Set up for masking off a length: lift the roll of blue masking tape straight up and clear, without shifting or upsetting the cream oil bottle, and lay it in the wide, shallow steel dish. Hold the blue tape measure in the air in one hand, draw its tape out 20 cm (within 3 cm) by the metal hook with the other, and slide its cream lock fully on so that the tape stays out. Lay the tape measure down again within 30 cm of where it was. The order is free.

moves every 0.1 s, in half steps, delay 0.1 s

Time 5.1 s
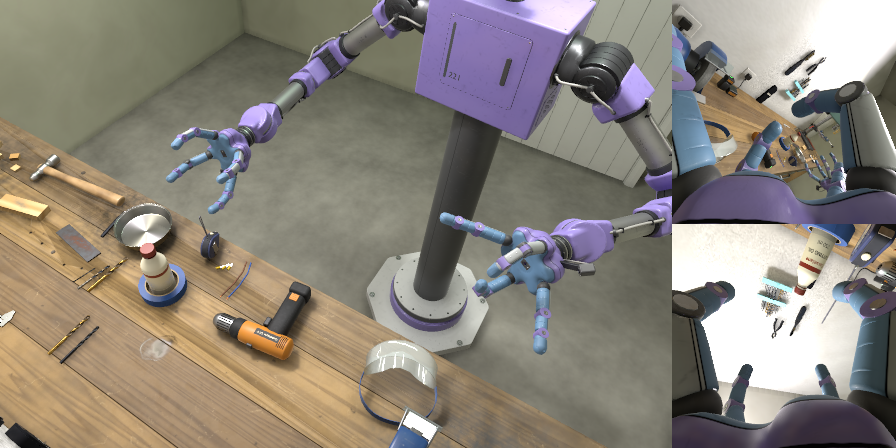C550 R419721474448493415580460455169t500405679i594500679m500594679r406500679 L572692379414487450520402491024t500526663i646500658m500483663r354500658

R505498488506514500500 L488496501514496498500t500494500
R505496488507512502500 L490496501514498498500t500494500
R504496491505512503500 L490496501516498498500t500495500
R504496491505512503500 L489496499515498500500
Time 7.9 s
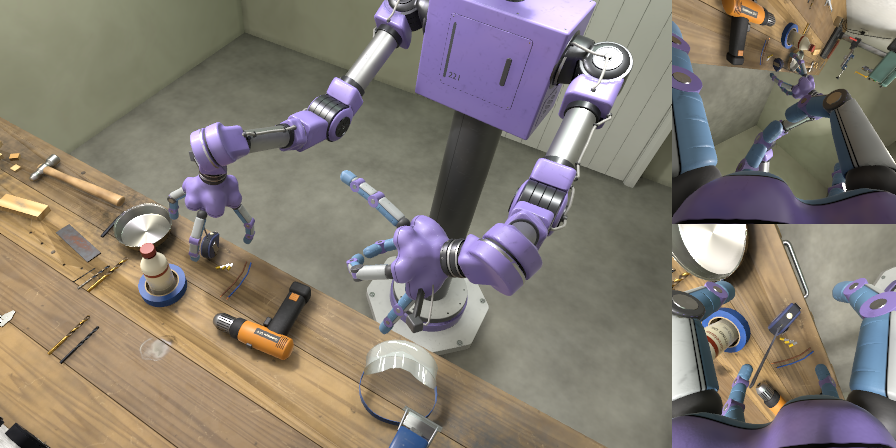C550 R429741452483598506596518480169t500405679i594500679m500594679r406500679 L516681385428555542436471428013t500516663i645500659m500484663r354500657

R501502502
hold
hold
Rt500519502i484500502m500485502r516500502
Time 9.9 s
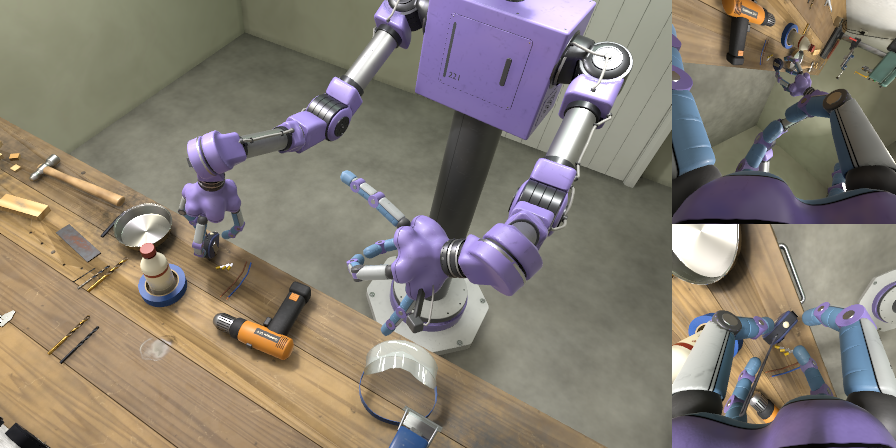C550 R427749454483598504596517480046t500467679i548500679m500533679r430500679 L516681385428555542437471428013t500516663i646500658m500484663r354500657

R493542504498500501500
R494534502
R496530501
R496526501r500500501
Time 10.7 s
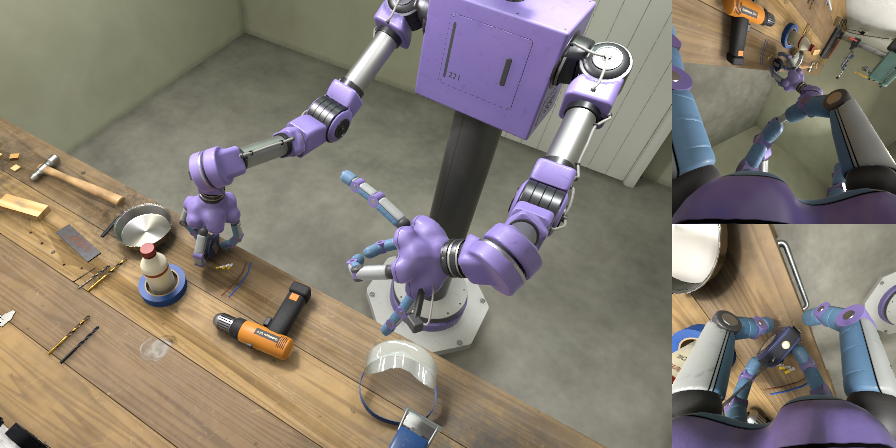C550 R426758454483598504596517480045t500467679i548500679m500532679r430500679 L516681385428555542437471428013t500516663i646500658m500484663r354500657

Rr502500499
Rt500506500i494500500m500494500r500500499
Rt500512500i488500500m500488500r499500500 L506496498501500502500
Rt500512500i488500500m500487500 L512492497501498502500
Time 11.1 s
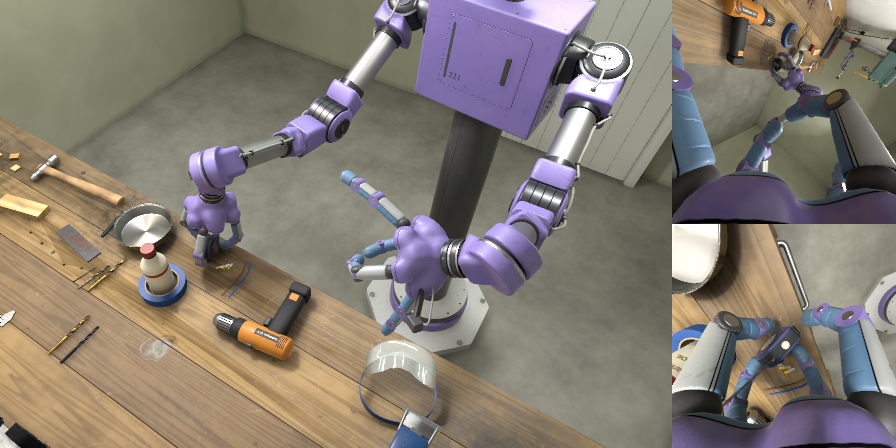C550 R426758454483598504596517480039t500471679i545500679m500530679r431500679 L516681385428555542437471428013t500516663i646500658m500484663r354500657

Rt500505500i487500500m500494500 L515492496503496503500
R500498500t500502500i487500500m500495499 L515494496
Rt500500499i487500500m500499499 L517494493501498502500
R500494500t500507497i493500496m500489495r509500499 L517492493501498502500
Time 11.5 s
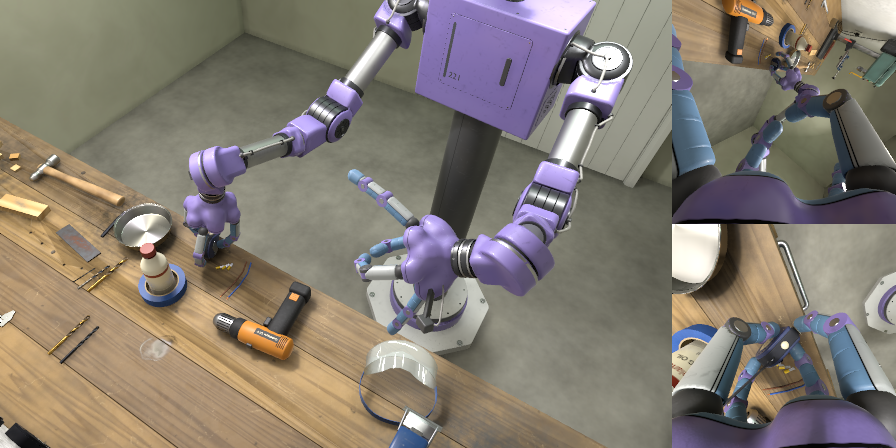C550 R426758454483598504596517480024t500478679i530500681m499522680r430500679 L520679384425553541439470427013t500516663i646500658m500484663r354500657

R500480500t500518490i482500487m501475485r526500495 L517492495501496504500
R501464498500502500500t500527484i472500480m501463475r540500490 L519490495
R509440489499506496500t500528482i472499482m500460471r535500489 L521492494502496501500
R523426477497512490500t500524484i477499486m500463474r530499491 L521492494502496501500
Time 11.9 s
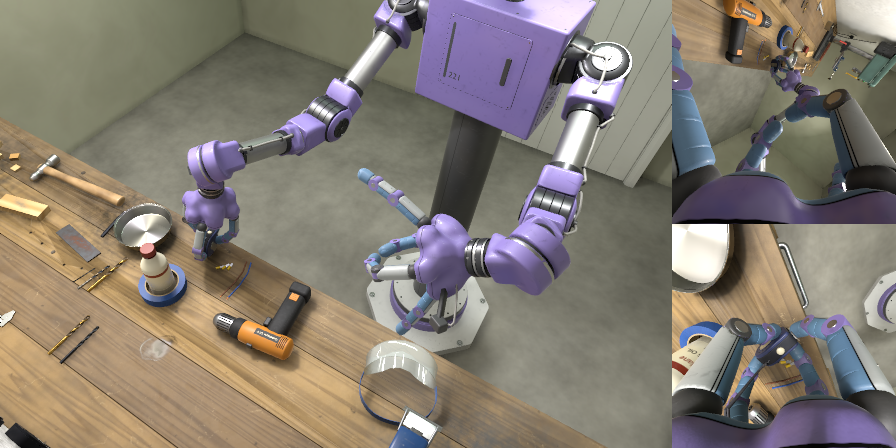C550 R427751453484599503596516478019t500481678i524501675m500520679r440501678 L524677383423551539442470425013t500516663i646500658m500484663r354500657

R542428455493524481500t500525484i476499486m499462473r531498491 L523492494501496502500
R561442436490536472500i475499484m499460471r533498490 L525490493
R571448427491542465500 L525492491500496500500
R576452428490544463500i475499485 L525494493500496500500
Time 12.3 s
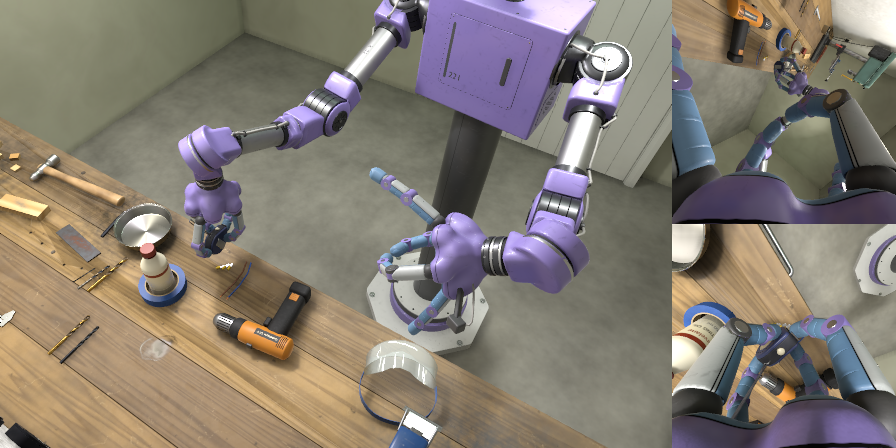C550 R439738441502600499589498455019t500481678i524501675m500520679r440501678 L529675381422550537444469423013t500516663i646500658m500484663r354500657

R579452431492544463500m499461472 L526494495498496501500
R580452435494544462500 L524494498498496501500
R581450439495544460500 L521494502499496498500
R581450441497542459500m498460471r533498489 L517498510501496498500
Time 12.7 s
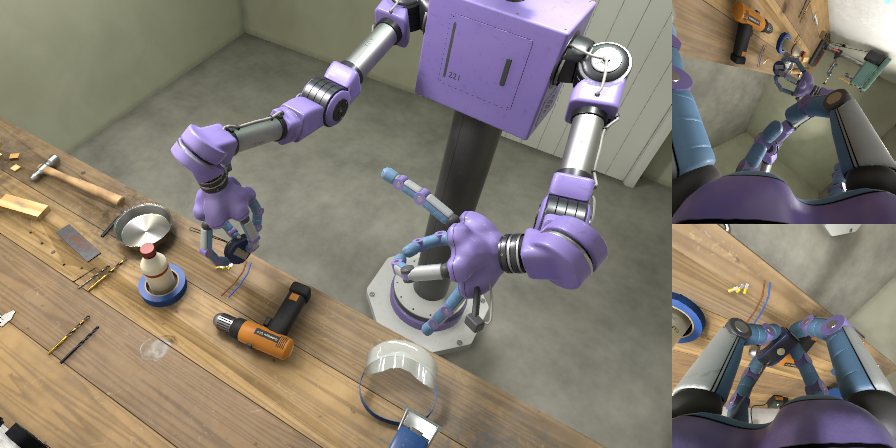C550 R457727427527596490566474430019t500481678i524501675m500520679r440501678 L534674381421551534447469421013t500516663i646500658m500484663r354500657

R580448443499542459500 L504502515
R580446445501542458500t499525484i476499486 L494504516502498499500
R581446447501540456500 L488504516504498499500
R581446447502540456500 L488506516
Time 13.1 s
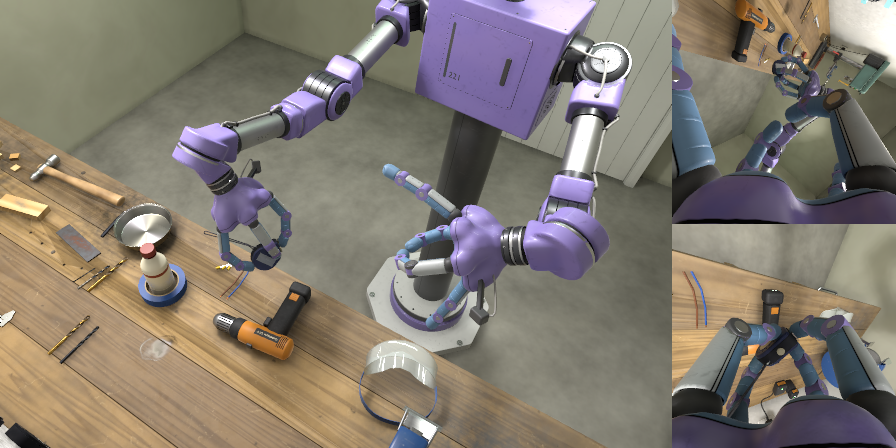C550 R475716415549584479532460414019t500481678i524501676m500520679r440501678 L534674384421551533448471420013t500516663i646500658m500484663r354500657

R581446449504540455500 L487506514502498499500
R582444451506538455500 L487504512502498499500
R582444453508536454500t499525484i477498487r534498489 L489504511502498499500
R582444453508534454500 L488504509502498499500
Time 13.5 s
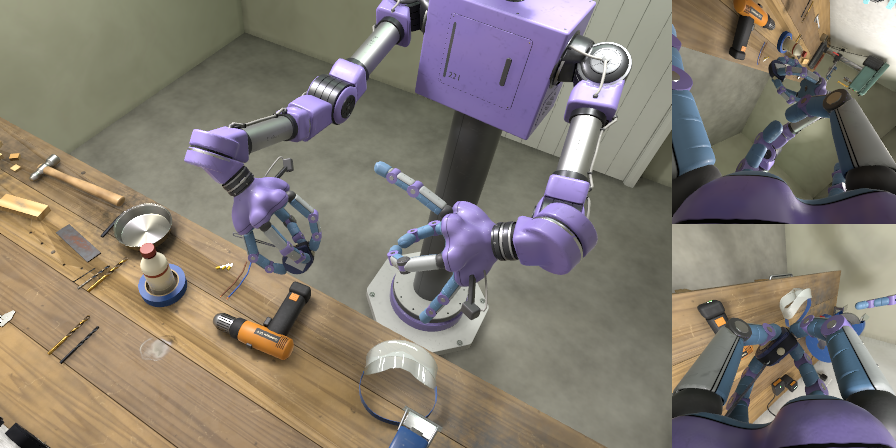C550 R491705406564569468498460409019t500481678i524501676m500520679r440501678 L531675386420551533449472419013t500516663i646500658m500484663r354500657

R578448458509532456500 L488504509502496499500
R572450462507528459500 L488504509
R562458469506524463500 L490504509502498499500
R549466474507518471500 L490502509502498499500
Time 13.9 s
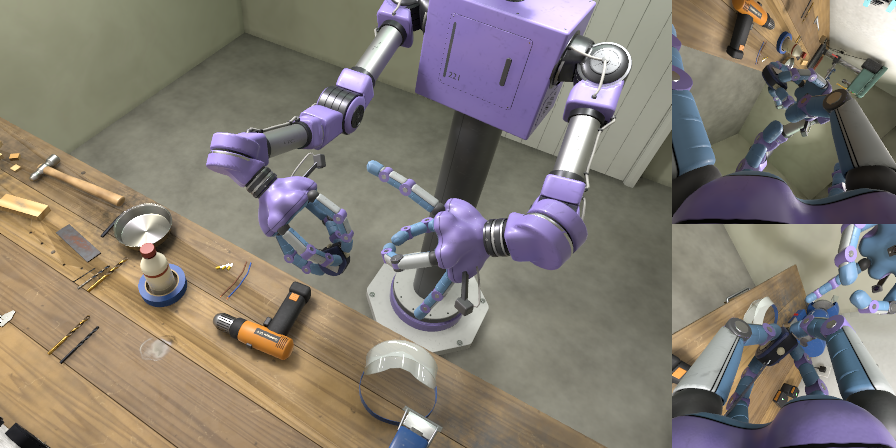C550 R509692396575549455464473411019t500481678i524501676m500520679r440500678 L528676388420551531451473417013t500516663i646500658m500484663r354500657

R527480486504510482500t499526483i478498487m497460470 L493502506
hold
hold
Rt499526483i479498488r534498488
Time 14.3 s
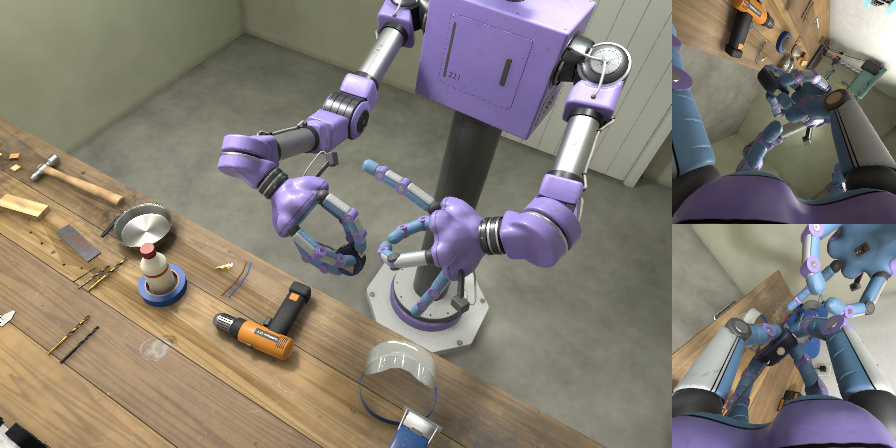C550 R513689394576544452458478412019t500481678i524501676m500520679r440500678 L527677389420551531451474417013t500516663i646500658m500484663r354500657

Rt499526483
Ri502500498r535498488
Ri507500499
Ri515500505
Ri515500505r533498489
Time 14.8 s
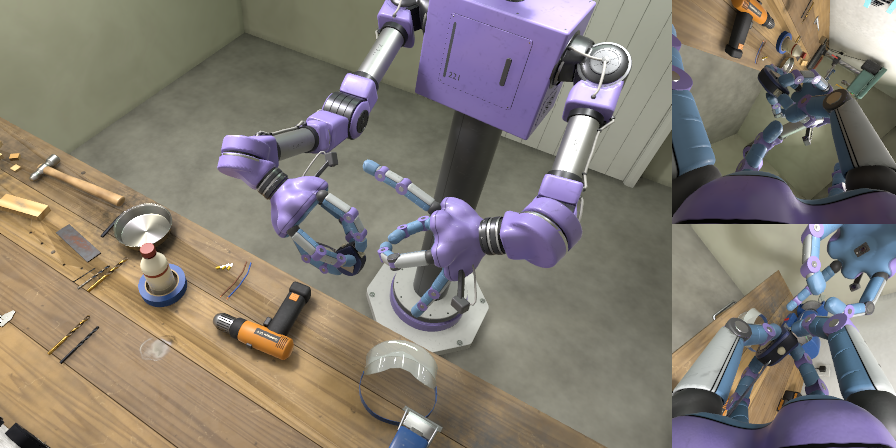C550 R513690394576544452458478412019t500481678i529501675m501520679r441501677 L527677389420551531451474417013t500516663i646500658m500484663r354500657

Ri516500505r533497489
Ri516500504
Ri516500503
Ri517500502
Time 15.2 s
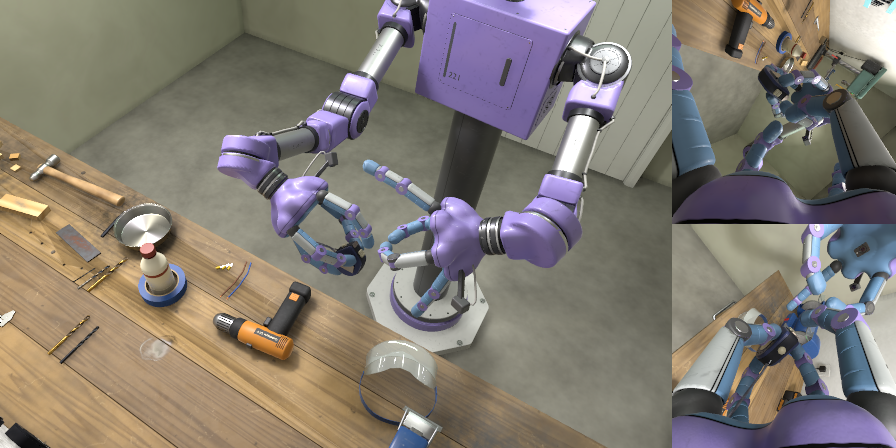C550 R513690394576544452458478412019t500481678i547501682m501520679r441501677 L528677389420551531451474417013t500516663i646500658m500484663r354500657

Ri517500501
Ri517500501m495460470
Ri517500500
Ri517500499r533496489
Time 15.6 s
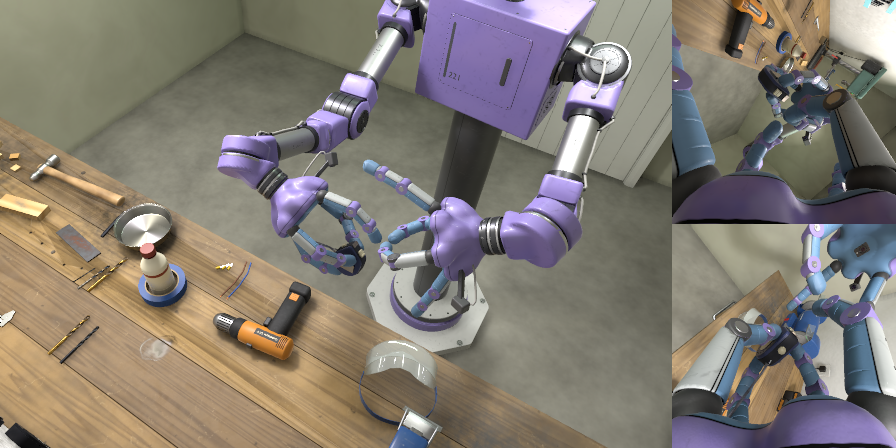C550 R513690394576544452458478412019t500481678i570501684m501520679r441501677 L528677389420551531451474417013t500516663i646500658m500484663r354500657

hold
Ri506499497
Ri506499497
Ri506499497
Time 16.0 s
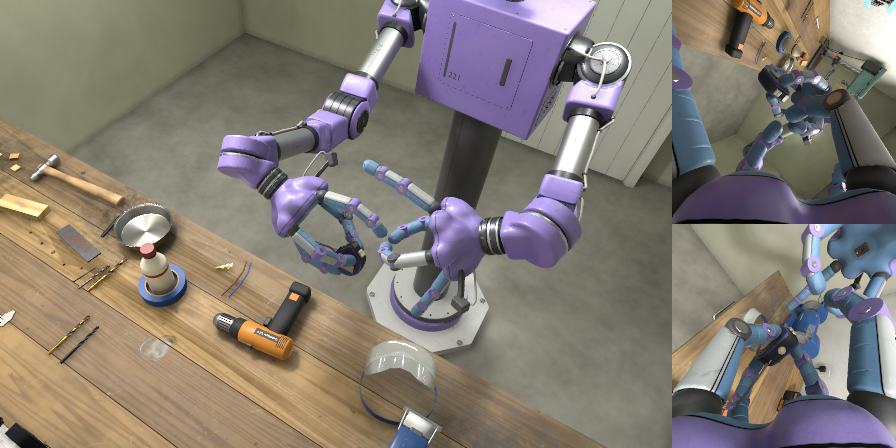C550 R513690394576544452458478412019t500481678i583500682m501520679r441501677 L528677389420551531451474417013t500516663i646500658m500484663r354500657

Ri503500497
hold
hold
hold
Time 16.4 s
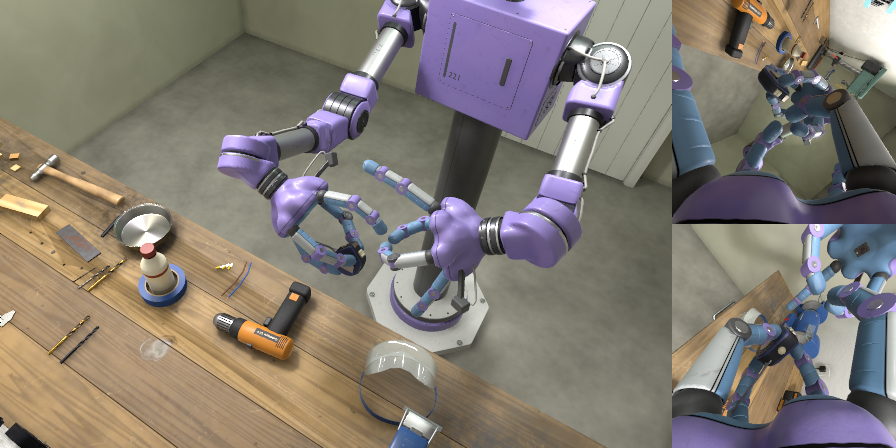C550 R513690394576544453458478412019t500481678i588500679m501520679r441501677 L527677389420551531451474417013t500516663i646500658m500484663r354500657

hold
hold
hold
Ri503500501
hold
Ri503500501
Ri504500501
Ri504500501
Ri504500501
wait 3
L480506510497498490500
L457514518493498481500
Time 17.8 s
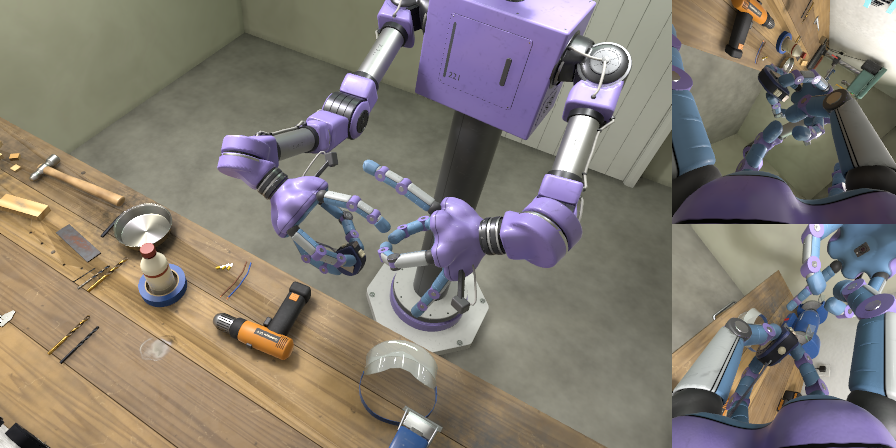C550 R513690394576544453458478412019t500481678i596500681m501520679r441501677 L527677389420552531451474417013t500516663i646500658m500484663r354500657

L446518523492498477500
L451518519492498479500
L462520514494498487500
L472520512
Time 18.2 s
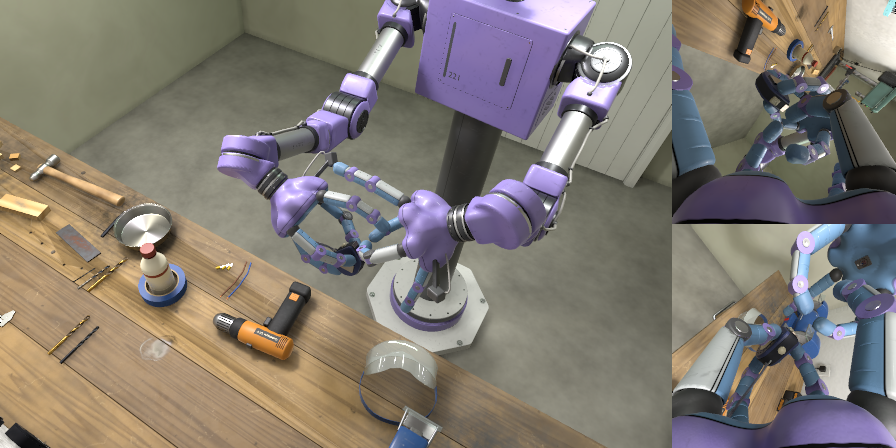C550 R513690394576544453458478412019t500481678i596500681m501520679r441501677 L517681393428564527448477417013t500516663i646500658m500484663r354500657

L483520507499500498500
L488514503
L492506502
hold
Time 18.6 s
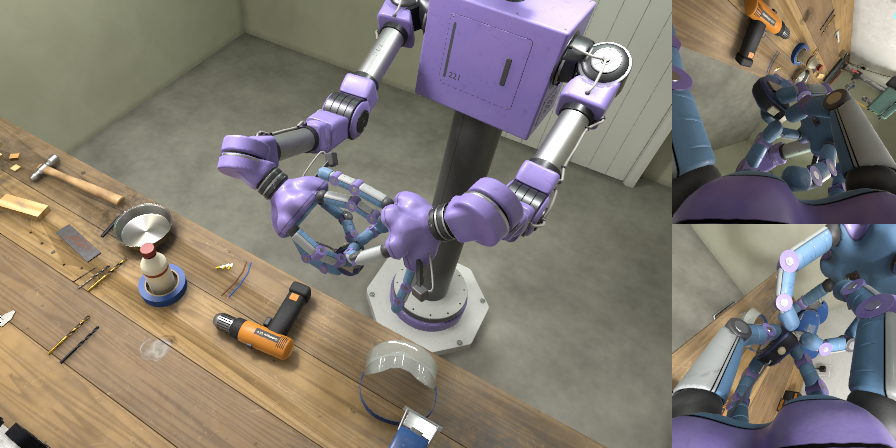C550 R512690394576544453458478412019t500481678i596500681m500520679r441501677 L514685394429566527448478418012t500516663i646500658m500484663r354500657

Lt500501500
hold
Lt500495500m500505500
Lt500496500
Lt500496500
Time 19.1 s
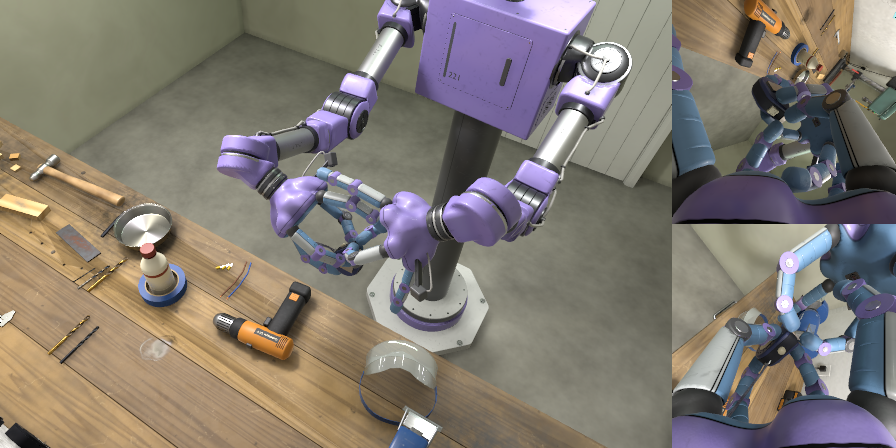C550 R512690394576544452458478412019t500481678i596500681m500520679r441500677 L513685394429566527448478417007t500513663i646500658m500486663r354500657

Lt500498498i499500501m500504497r501500501
Li496500503m500504496r503500503
Li495500504r504500503
Li495500504m500504497r505500504
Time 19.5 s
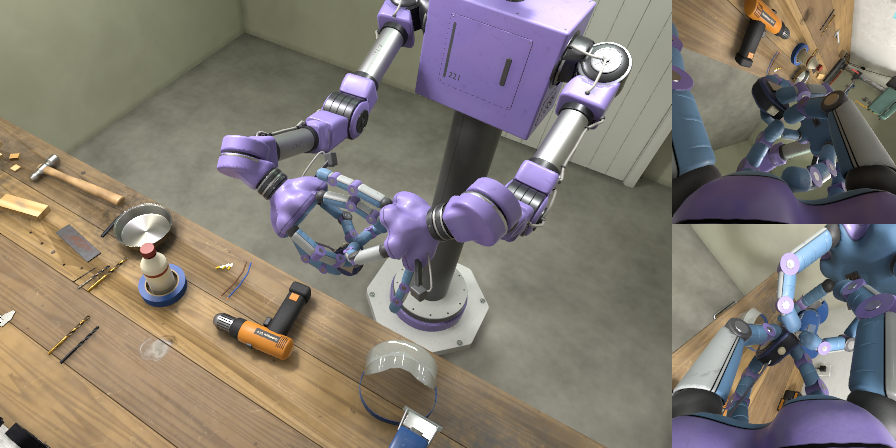C550 R512690394576544452458478412019t500481678i596500681m500520679r441500677 L513685394429566527448478417007t500513662i642500660m500487662r357500660

Li497500503r504500504
hold
hold
L504496499i498500501r499500499
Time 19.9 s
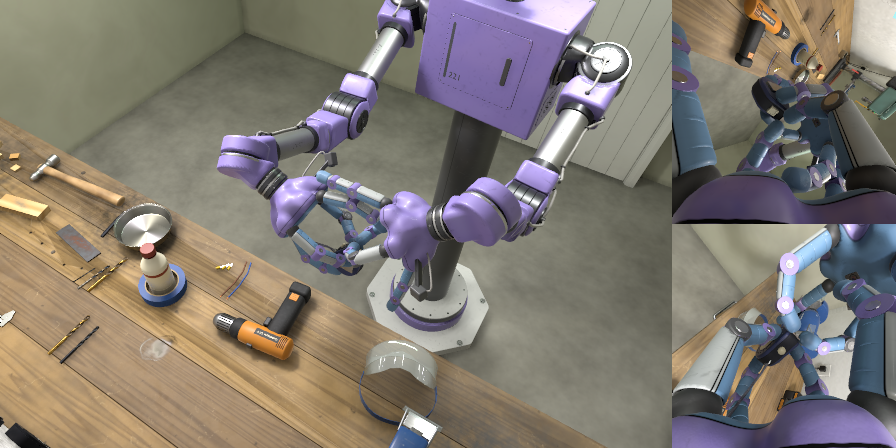C550 R512690394576544452458478412019t500481678i596500681m500520679r441500677 L513685394429566527448477417007t500513662i640500663m500487662r360500663

L510490497
L517482493
L521478492501500504500
L528476488504502507500
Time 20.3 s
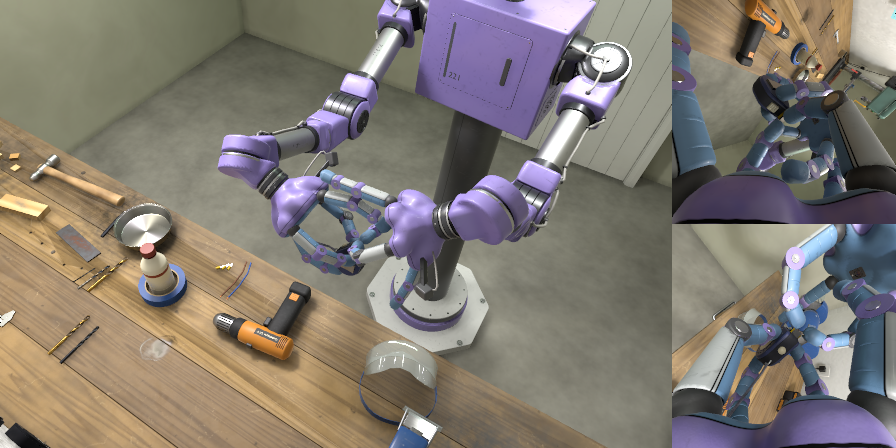C550 R513689394576544452458478412019t500481678i596500681m500520679r441500677 L516681393429565527449477417007t500513662i638500664m500487662r361500664

L535476484507504511500
L546474477511504516500
L557474472514506519500
L567470465513506517500
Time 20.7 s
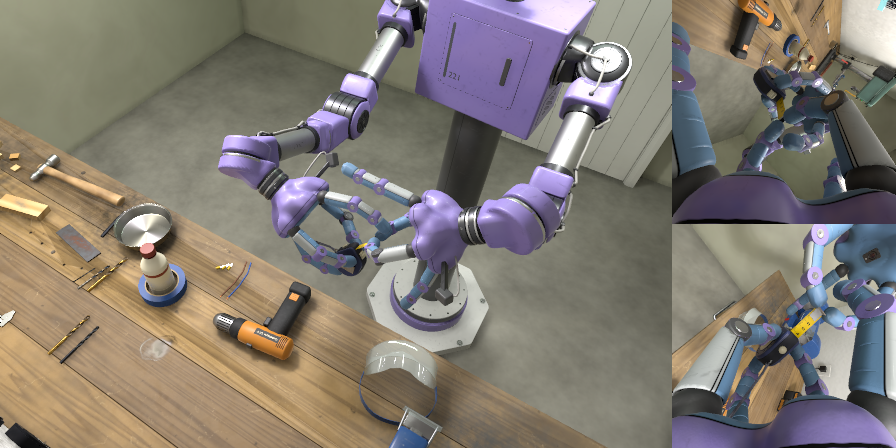C550 R513690394576545453458478412019t500481678i596500681m500520679r442500676 L525675390423555533448477418007t500513662i638500664m499486663r361500664

L571468462511504516500
L572468462508502512500
L574472461508504512500
R498496501497500497500 L576476459508504512500
